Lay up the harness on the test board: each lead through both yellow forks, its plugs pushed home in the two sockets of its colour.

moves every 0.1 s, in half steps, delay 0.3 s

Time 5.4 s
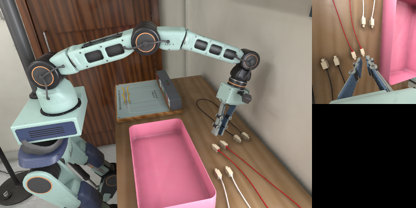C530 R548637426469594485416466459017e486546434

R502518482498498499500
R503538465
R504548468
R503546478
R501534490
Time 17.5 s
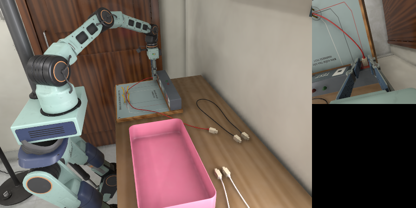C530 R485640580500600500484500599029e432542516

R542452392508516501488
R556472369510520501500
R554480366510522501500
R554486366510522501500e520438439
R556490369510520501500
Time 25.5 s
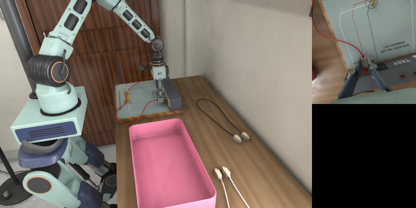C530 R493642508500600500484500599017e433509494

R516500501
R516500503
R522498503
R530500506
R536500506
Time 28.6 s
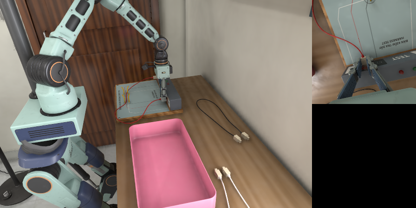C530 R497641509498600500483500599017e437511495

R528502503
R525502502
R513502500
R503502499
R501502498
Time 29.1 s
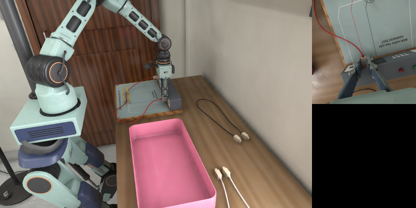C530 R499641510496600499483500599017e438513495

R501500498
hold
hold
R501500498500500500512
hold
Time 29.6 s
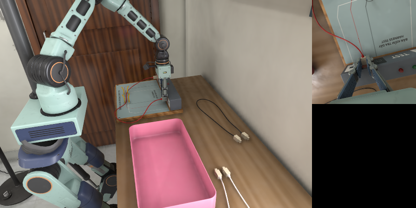C530 R498641510499600500483500599017e437511495

hold
hold
R498498499
R498492499
R497468495499498497500
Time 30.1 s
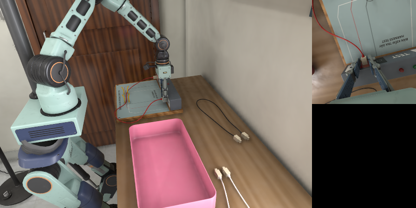C530 R498641509499600500483500599029e437511495

R494432485499494497500
R504424457501482498500
R527448412500464500500
R546476378499452502471e538474437
R551488369499446502500e546486437
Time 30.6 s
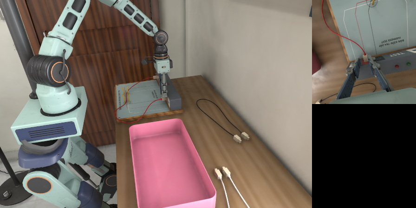C530 R498631507501600500479500598029e433506492

R551494369500444500500e548492436
R554496368500442500500
R556498369498442499500
R556498369498442499500
R553500370498442499500
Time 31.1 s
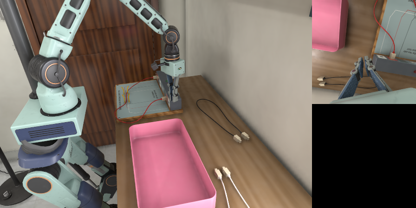C530 R510626475501600501438500578001e442499474

R554500373498442499500
R558502369498442499500e550526430
R555506371500444500500e548532430
R555516371500444500500e550540424
R553528372498448499500e549548421
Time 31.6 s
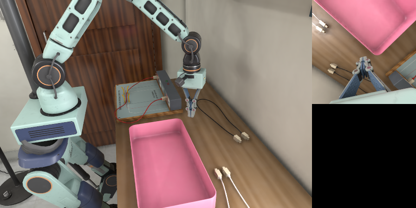C530 R526625440500600500406500535000e456501455

R550538380499452497500e546554423
R543542396501460498500
R533540420501470498500
R523534442499480497500
R515522467499488497500
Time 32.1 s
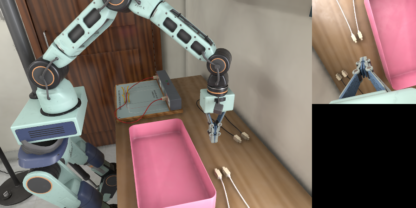C530 R541633403499600500401500484000e472517430

hold
hold
hold
R500500500
R500502500
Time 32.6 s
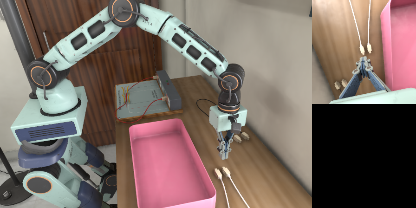C530 R545638395500600500403500474000e475523424

R498516508500498500500
R495534515
R498546514
R498546506
R501534498
R502520492
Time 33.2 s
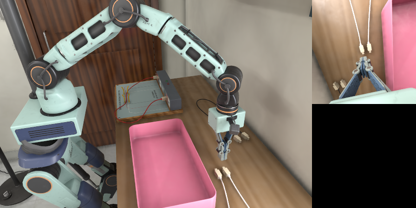C530 R544643397500600500404500473000e477525424

R507508479
R509504467
R509500461
R510498463
R511500461
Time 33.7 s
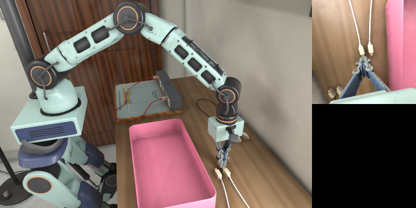C530 R545650394500600500404500473000e479530421

R509498467
R503484484
R498470506497500501517e498484514
R493460515496502511500e505496529
R491458514494504523500e512518527
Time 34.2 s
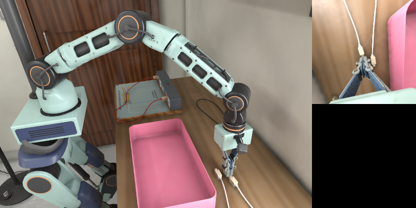C530 R548650385500600500404500473000e479534416

R489468515492508531500
R486478517491508533500
R486488517494508532500
R489494513496506526500
R494500506497504516500
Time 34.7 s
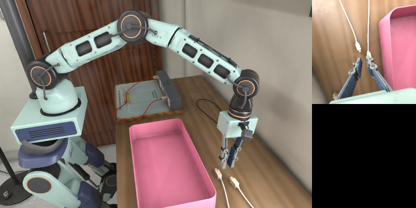C530 R546640388483598496404483478017e482539422

hold
R498500499
hold
R499504497
R497518484
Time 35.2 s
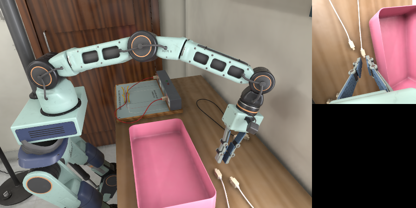C530 R544638391468595493407467482017e485550422

R492532472
R494540473
R497538484
R498532493
R499520497
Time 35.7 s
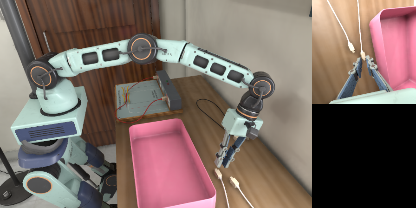C530 R543642387468594494407467482017e485552420

R500510500
R500508500
hold
hold
R498506499
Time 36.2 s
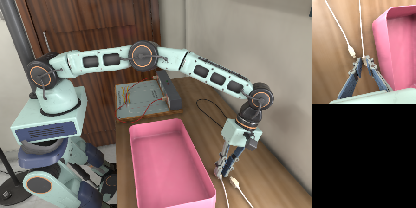C530 R542648385468595493407467482017e486556418

R494506498501498498504
R490508497
R489508496501500496500
R489510496501500490500
R484512497502500486495
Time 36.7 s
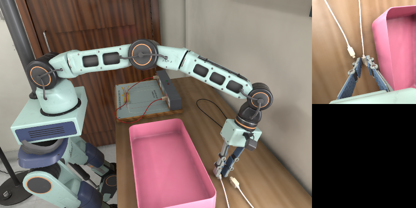C530 R541648385469595494407468481022e485554419

R480510498503500484500
R478506497503500484500
R480506498504500482500
R486506498504500482500
R492506498501500490500
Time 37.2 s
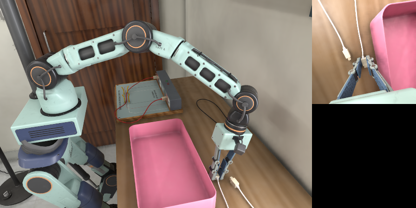C530 R537650384479598496404478481018e483542420

hold
R500504500
hold
R499500502500500500491
R501480515501500498491
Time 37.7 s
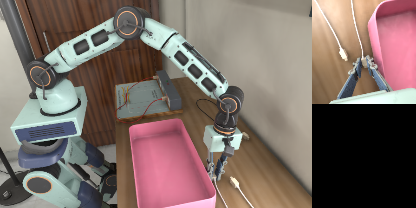C530 R535651384488599497403488480018e479532419

R505456537501502496491e488462530
R511444575501506492500
R516448611502510488500
R512462630502510488500
R503480638501508490500
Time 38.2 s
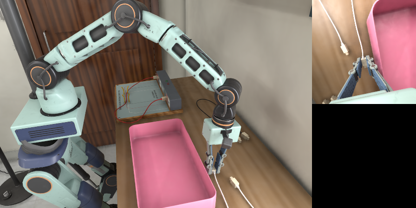C530 R536643392492600498402492482017e476524425

R492492639502506494500e478468575
R484496640503504499500e478476575
R477498635502504501500e477482570
R471500634
R452502627504502501500
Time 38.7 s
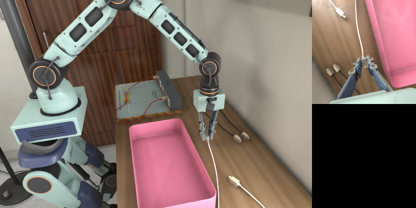C530 R535638425500600499401500489017e470513440

R430500618509502505500
R404500593512502508500
R385502574516502509500
R372502557520500511500e456456488
R369500545520500511500
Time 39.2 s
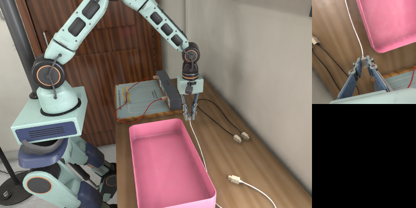C530 R519638461498600504400498492017e459505457

R365498546519502513500
R369496547519502513500
R375490554523502514500
R379482561525502514500
R385472569524502516500
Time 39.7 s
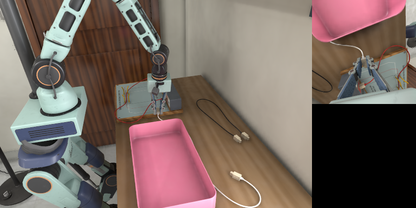C530 R486638473490598519401491492017e449496453

R390466580524504516500
R409470590523504514500e476488503
R431478600520502511500
R463488606
R487496605
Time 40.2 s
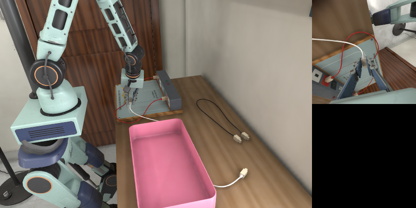C530 R453631494479589541402480493017e438488447

R493502599
R491508585
R493528565
R498550546
R499558535
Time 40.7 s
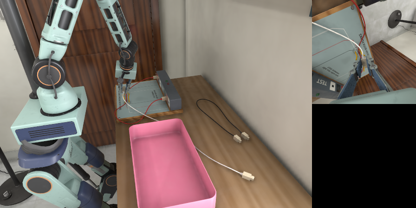C530 R445631520476587544403477491017e440491457

R496552530502502501500
R498532518
hold
hold
hold
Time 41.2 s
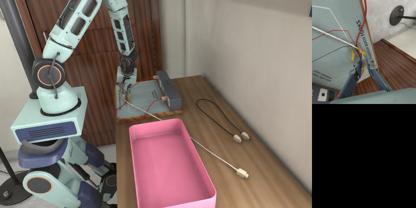C530 R444643529476586545403477492017e452501462

R500472513
R500444525
R497434535
R495444540
R492466556
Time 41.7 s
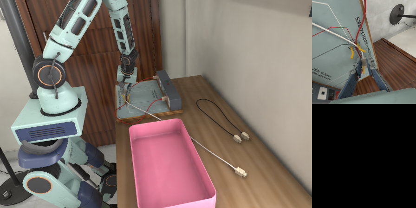C530 R444637531476586545403477492017e448498464

R490490568e484508541
R490522570
R489544566501502498500
R493552565493508496500
R493548565483516494500
